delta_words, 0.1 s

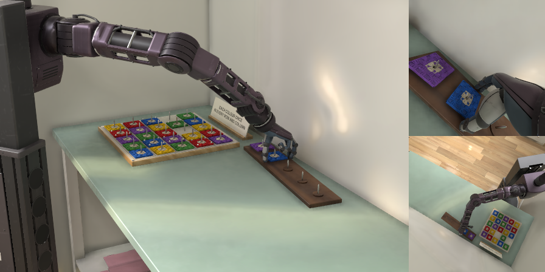R 204 692 1724, 0 100 0, 92 0 39, 68, tips 13 -1 104, 20 80 105, 6 80 105, -8 34 56, -18 33 50. Base. Camera 717, 0 34 94, 100 1 0

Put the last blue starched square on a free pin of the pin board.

R right 0 close 11t499506500i500495500m500495500l500500501
